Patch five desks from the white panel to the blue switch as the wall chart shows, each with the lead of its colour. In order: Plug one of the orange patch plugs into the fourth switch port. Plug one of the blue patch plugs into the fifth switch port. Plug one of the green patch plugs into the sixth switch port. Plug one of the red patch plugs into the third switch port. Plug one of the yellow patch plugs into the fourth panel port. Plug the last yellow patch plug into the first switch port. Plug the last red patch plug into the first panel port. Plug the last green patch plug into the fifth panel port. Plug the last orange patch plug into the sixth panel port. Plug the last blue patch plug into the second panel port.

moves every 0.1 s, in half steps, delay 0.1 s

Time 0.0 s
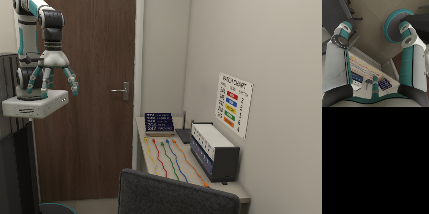C515 R400552487500600500504500600158t500410647i585472647m553573647r447573647l415472647e339469566

hold
R500494500
R498484500e500486500
R498470500e500468500
R498458500e500456500
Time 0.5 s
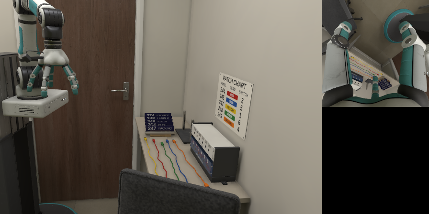C515 R400550487500600500504500600158t500410647i585472647m553573647r447573647l415472647e339468566

R500448502e500456502
R500448502e498458502
R498454500e500458500
R498456500e500458500
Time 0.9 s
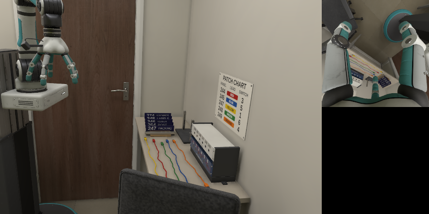C515 R400539487500600500504500600158t500410647i585472647m553573647r447573647l415472647e339459566

R500456500e500458500
R500458500e500458500
R498460500e500458500
R498458500e500458500
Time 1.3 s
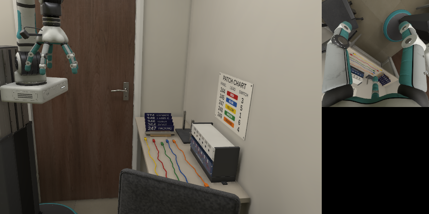C515 R400530487500600500504500600158t500410647i585472647m553573647r447573647l415472647e339450566

R500456500e500458500
R500460500e500458500
R498472500e502458498
R498486500
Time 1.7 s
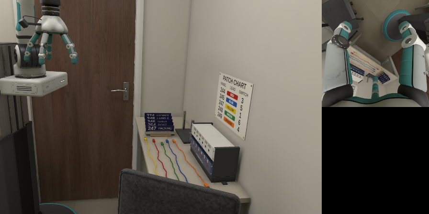C515 R400522487500600500504500600158t500410647i585472647m553573647r447573647l415472647e339441566

hold
hold
hold
hold
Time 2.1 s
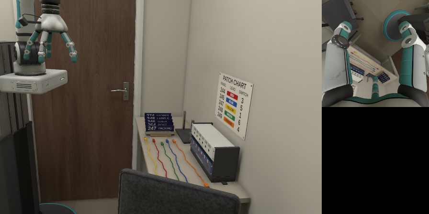C515 R400521487500600500504500600158t500410647i585472647m553573647r447573647l415472647e339438566

hold
B503499500
B510496500
B519493500
B528490500
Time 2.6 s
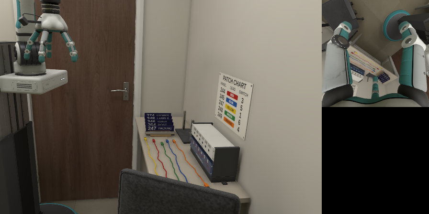C515 R401521487500600500504500600158t500410647i585472647m553573647r447573647l415472647e341438565

B536487500
B542485501
B547484501
B550482500
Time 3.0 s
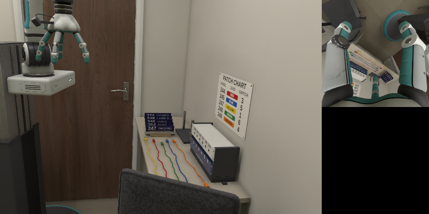C515 R416521481500600500504500600158t500410647i585472647m553573647r447573647l415472647e355438560

B552481500
B553481500
B553481501
B551482501
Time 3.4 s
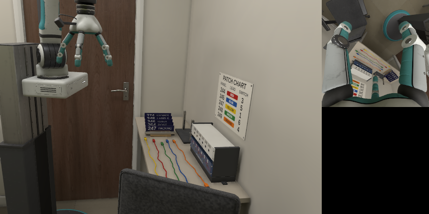C515 R437521472500600500504500600158t500410647i585472647m553573647r447573647l415472647e377438551

B546483500
B541485500
B535488500
B527491500
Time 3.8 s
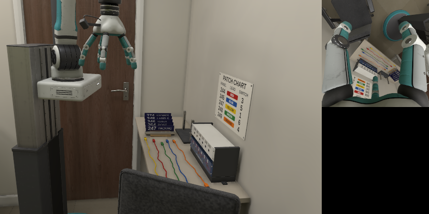C515 R458521464500600500504500600158t500410647i585472647m553573647r447573647l415472647e396438543

B519493500
B510496500
hold
hold
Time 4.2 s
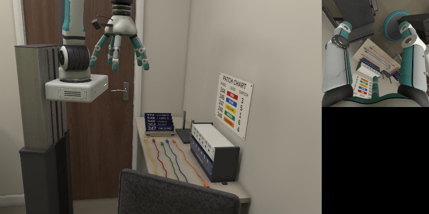C515 R466521460500600500504500600158t500410647i585472647m553573647r447573647l415472647e405438540

hold
hold
hold
hold
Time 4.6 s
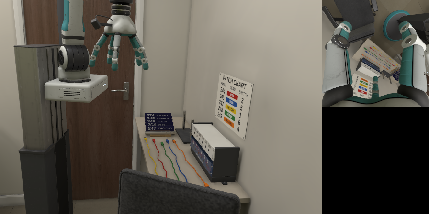C515 R466521461500600500504500600158t500410647i585472647m553573647r447573647l415472647e405438539

hold
hold
R512516503500504500500t500503500i497501500m498497500r502497500l503501500
R529538507500508500500t500507500i493502500m496494500r504494500l507502500
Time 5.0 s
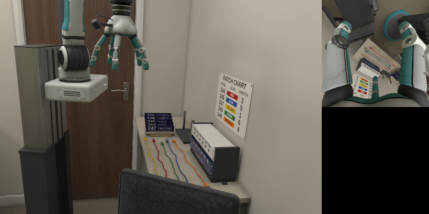C515 R466521460500600500504500600158t500410647i585472647m553573647r447573647l415472647e405438539

R545558511502514500500t500510500i491503500m494492500r506492500l509503500
R555570511502520500500t500511500i490503500m494492500r506492500l510503500
R557576512500524500500t500509500i490503500m494492500r506492500l510503500
R559576514500524498500t500506500i490504500m494491500r506491500l510504500
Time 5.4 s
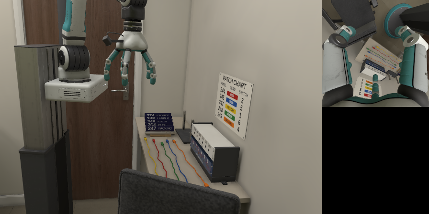C515 R476534463499600501516499599140t500422647i575476647m546563647r454563647l426476647e410439534

R559576516502524498500t500505500i490504500m494491500r506491500l510504500
R557576516502524498500t500505500i490504500m494491500r506491500l510504500
R557576514500524498500t500506500i489503500m493491500r507491500l510503500
R557574514500524498500t500507500i489503500m493491500r507491500l511503500
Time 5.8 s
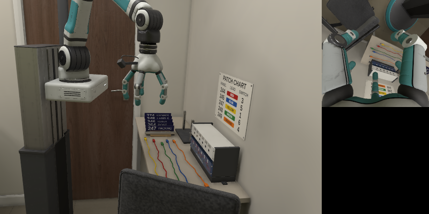C515 R489551466500600502534498594119t500429647i563480647m539553647r461553647l437480647e420443527

R559574514502524498500t500508500i489503500m493491500r507491500l511503500
R557576514502524498500t500509500i489503500m493491500r507491500l511503500
R557576514500524498500t500509500i489504500m493491500r507491500l511504500
R557574514500526498500t500509500i489504500m493490500r507490500l511504500
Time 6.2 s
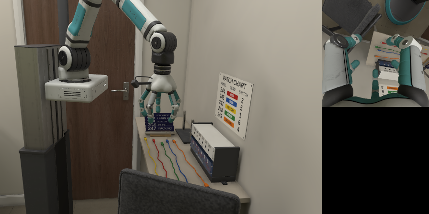C515 R502568469500600503550497587095t500439647i550483647m531543647r469543647l450483647e433449520

R557574514502526498500t500509500i489504500m493490500r507490500l511504500
R557576516502524498500t500510500i488504500m493490500r507490500l512504500
R557576516500524500500t500510500i488504500m493490500r507490500l512504500
R557574516500524498500t500511500i494502500m496495500r504495500l506502500
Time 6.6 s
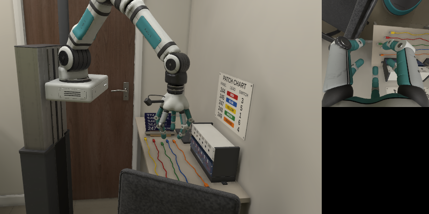C515 R515584472501600504565496576069t500450647i537488647m523532647r477532647l462488647e445458515

R557574516500524498500t500511499i495502499m497495499r503495499l506502499
R555576517502524498500t500511499
R554576519502524498500t500502499i497501499m498497499r502497499
R554576521500524498500t500504498i491503497m495493497r505493497l508503497
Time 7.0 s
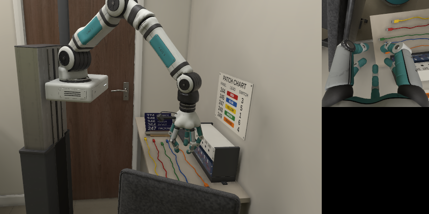C515 R527601475502600505578495563052t500463646i531490646m519526646r481526646l469490646e458470512

R554574523500524498500t500501500i499500500m499500500r501500500l501500500
R554574525500524498500t500503501l499500501
R552576527502524498500m502503502r498503502
R551576529502524498500t500503501l498499501
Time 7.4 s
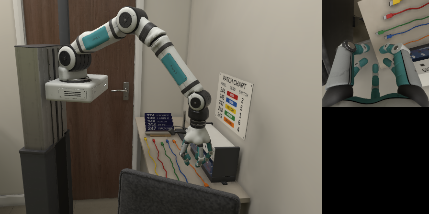C515 R539617481503600505588495548048t500465646i529491646m518525646r482525646l471491646e468484511

R551574529500524498500t500503499i495501499m497496499r503496499l505501498
R549572531500520498500t500502500i501500501m501500500r499500500l500499500
R541564530500514498500t500501500m501501500r499501500l499500500
R533554527500508498500i503499501
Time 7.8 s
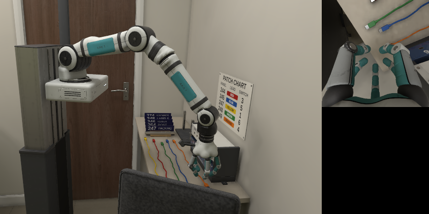C515 R550634487503600506594495533045t500468646i528491646m517524646r483524646l472491646e477501513

R524538518
R517526514
R507512507
R502504502
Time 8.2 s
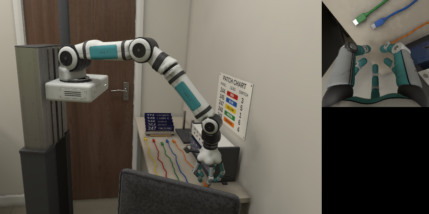C515 R555642491504600506595494531048t500468647i530490647m519526647r481526647l470491646e481512515

hold
hold
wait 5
R496496502
hold
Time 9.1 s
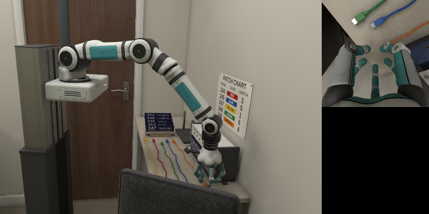C515 R556642491504600506595494531048t500468647i530490647m519526647r481526647l470491646e481512515

hold
hold
R503516508496500502500
R508536517493500505500
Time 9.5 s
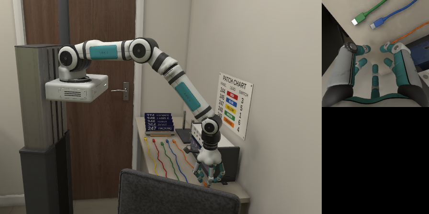C515 R555642491504600506595494531048t500468647i530490647m519526647r481526647l470491646e481512515

R510552523493500507500
R508552519493500505500
R503544510
R500530504498500500500
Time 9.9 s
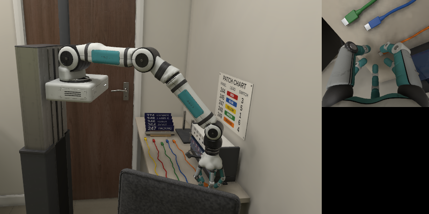C515 R557652495500600501595500531048t500468647i530490647m519526647r481526647l470491646e483523519

R498516500
hold
hold
Rt500502500i498501500m499499500r501499500l501500500
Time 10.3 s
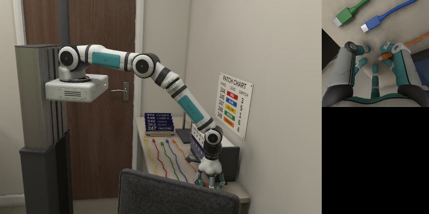C515 R558656495500600500595500531048t500468647i530490647m519526647r481526647l470491646e483528519

Rt500505500i495502500m497496500r503496500l504501500
Rt500505500i495502500
Rt500505500i494502500m497496500r503496500l504501500
Rt500504500m497496500r503496500l505501500
Rt500503499i495501498m497496498r503496498l504501499
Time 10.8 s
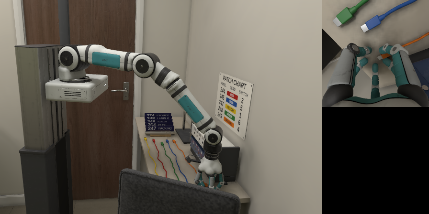C515 R558656495500600500595500531039t500473647i526492647m516522647r484522647l473491646e483527519

Rt500506497i491503495m494492496r506492496l509503496
Rt500501500i499500500m499499500r501499500l501501500
Ri501501501
Ri503501502m503500502l497499502
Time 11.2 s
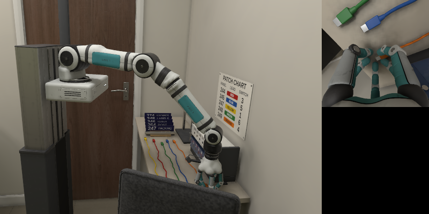C515 R558656495500600500595500531027t500478645i520492645m512519645r488516644l480493644e483527519

Ri502501501
Ri502501500
Rm501499500
hold
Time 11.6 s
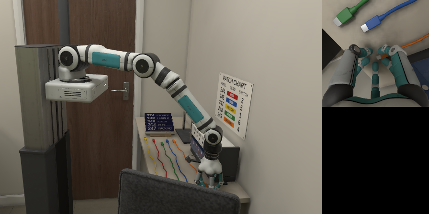C515 R558656495500600500595500531032t500476647i523492647m514520647r486519646l477493646e483527519

Ri499501499m499498499
Rt500504498i493502497m496494497r503496498l505501498
R499498494498496500500t500507497i490504496m493491495r505493496l508503496
R500496484498490500500r505493496l508503496
